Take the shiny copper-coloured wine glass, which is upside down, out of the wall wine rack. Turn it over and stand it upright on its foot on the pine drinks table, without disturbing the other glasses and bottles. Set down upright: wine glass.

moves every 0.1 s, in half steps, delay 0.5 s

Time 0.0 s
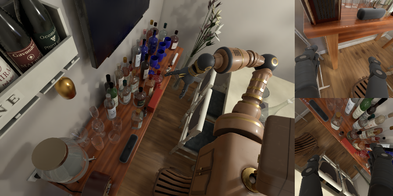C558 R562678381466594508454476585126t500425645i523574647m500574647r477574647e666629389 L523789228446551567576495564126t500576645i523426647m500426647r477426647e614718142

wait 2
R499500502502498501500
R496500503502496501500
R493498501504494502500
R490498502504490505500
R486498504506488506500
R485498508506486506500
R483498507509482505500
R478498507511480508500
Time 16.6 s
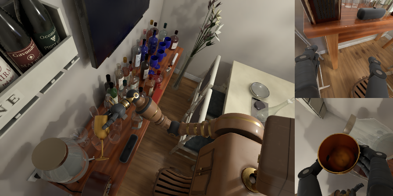C558 R468689317441503420456583535066t500451645i523532646m500535646r477538647e571731335 L523790228446551567576495564126t500576645i523426647m500426647r477426647e614718142

R511540483554476517500
R512538486552474512500 L500500500
R513536489547472509500
R513532493542472506500
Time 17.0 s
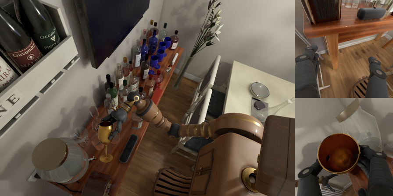C558 R471702314445524420437550559066t500451645i523532646m500535646r477537647e572732332 L523790228446551567576495564126t500576645i523426647m500426647r477426647e614718142

R512532495535476503500
R511536497524482502500
R508538498516486500500
R505524498
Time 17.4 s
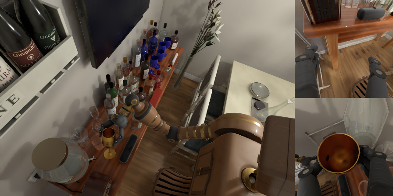C558 R474712311454550426422516560066t500451645i523532646m500535646r477537647e568730327 L523789228446551567576495564126t500576645i523426647m500426647r477426647e614718142

R504506500
R507498499502500501500
R506494497
R500496496500500500500
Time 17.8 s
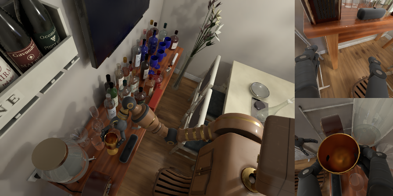C558 R477721310464565433412501548066t500451645i523532646m500535646r477537647e565728322 L523790228446551567576495564126t500576645i523426647m500426647r477426647e614718142

hold
R496504500
R496522503
R498542504
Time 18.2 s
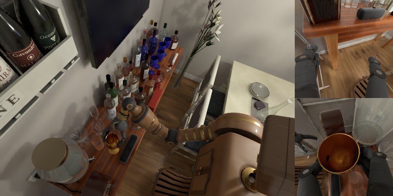C558 R478723310465567434411500546066t500451645i523532646m500535646r477537647e566729321 L524789228447551567577495564126t500576645i523426647m500426647r477426647e613718142

R501560503
R500568500502500501500
R502574501503500499500
R502570501
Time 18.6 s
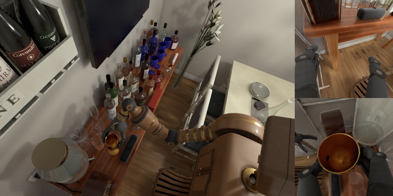C558 R477724309466567434411500546066t500451645i523532646m500535646r477537647e566728321 L523789227446551567576495564126t500576645i523426647m500426647r477426647e614718142

R501562503
R499550502502500501500
R500538500
R500526500
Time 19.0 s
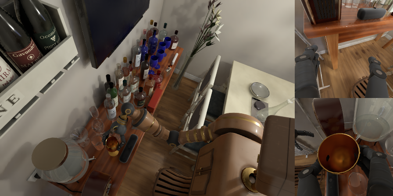C558 R476738310466567434411500546066t500451645i523532646m500535646r477537647e570732320 L523790227446551567576495564126t500576645i523426647m500426647r477426647e614718142

R502512501
R502502501
hold
hold
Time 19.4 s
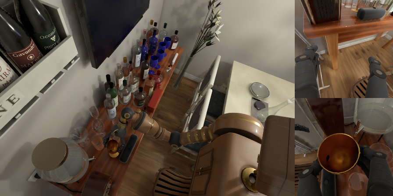C558 R476751310466568435411500546066t500451645i523532646m500535646r477537647e573735319 L523789228446551567576495564126t500576645i523426647m500426647r477426647e614718142

hold
hold
hold
R501496498
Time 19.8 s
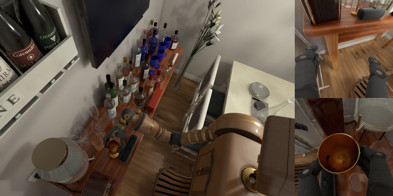C558 R476754310466568435411499546066t500451645i523532646m500535646r477537647e574736319 L523789228446551567576495564126t500576645i523426647m500426647r477426647e614718142

hold
hold
hold
hold
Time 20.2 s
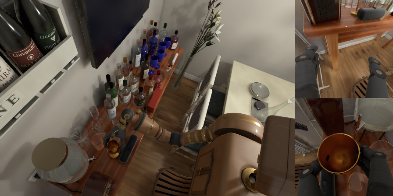C558 R476754310466568435411499546066t500451645i523532646m500535646r477537647e574736319 L523790228446551567576495564126t500576645i523426647m500426647r477426647e614718142

R502502501
R502504501
R500506500
R500504500
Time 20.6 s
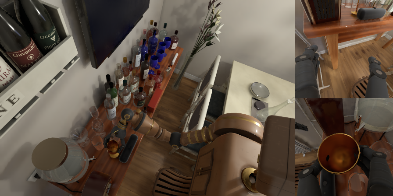C558 R476754310466568435411499546066t500451645i523532646m500535646r477537647e574736319 L523790228446551567576495564126t500576645i523426647m500426647r477426647e614718142

R502504501
R502504501
R500504500
R500506500
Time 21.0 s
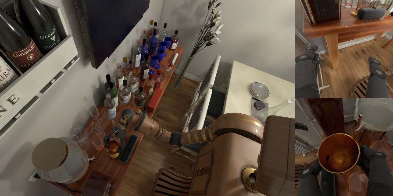C558 R476754310466568435411499546066t500451645i523532646m500535646r477537647e575736319 L523789228446551567576495564126t500576645i523426647m500426647r477426647e614718142

R500508500
R501510503501502498500
R499500502501500498500
hold
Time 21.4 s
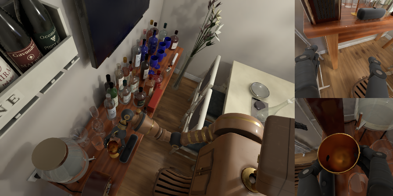C558 R476756310466568435411499546066t500451645i523532646m500535646r477537647e575737319 L523789228446551567576495564126t500576645i523426647m500426647r477426647e614718142

hold
hold
hold
hold
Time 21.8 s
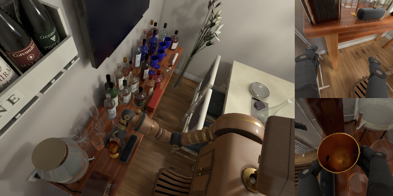C558 R477756310466568435411499546066t500451645i523532646m500535646r477537647e575737319 L524789227446551567576495564126t500576645i523426647m500426647r477426647e614718142

Rt500509500i500497499m500495500r500493499
R502500501t500501500i500499500m500499500r500499500
Rt500499500i500501500m500501500r500501500
Rt500498500i500503500m500503500r500503500
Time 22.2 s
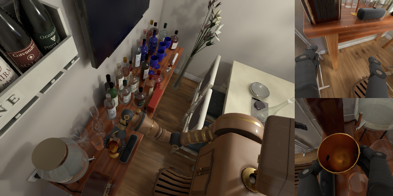C558 R476756310466568435411500546066t500451645i523532646m500535646r477537647e574736319 L523789228446551567576495564126t500576645i523426647m500426647r477426647e614718142

Rt500497500i500504500m500504500r500504500
R500500500t500493500i500511500m500511500r500510500
Rt500488500i500521500m500518500r500516500
Rt500492500i500518500m500515500r500513500
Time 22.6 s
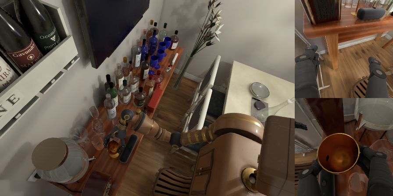C558 R477756310466568435411499546068t500450645i523533646m500536647r477538647e575736319 L523789228446551567576495564126t500576645i523426647m500426647r477426647e614718142

Rt500498500
Rt500502500
Rt500503500
hold
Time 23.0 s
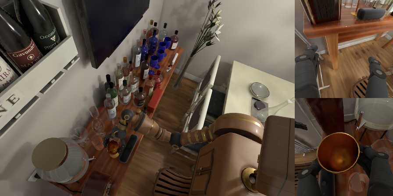C558 R477756310466568435411500546080t500446645i523540646m500543647r477545647e575736319 L523789228446551567576495564126t500576645i523426647m500426647r477426647e614718142

R501494503
R506486506
R510474512
R514464516
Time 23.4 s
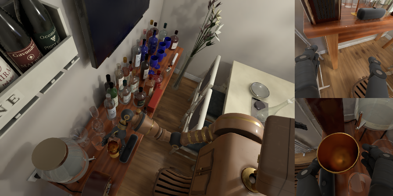C558 R476756310466568435411500546095t500442645i523555646m500555647r477555647e575736319 L523789228446551567576495564126t500576645i523426647m500426647r477426647e614718142

R518450521
R523440526
R522432530
R523428533
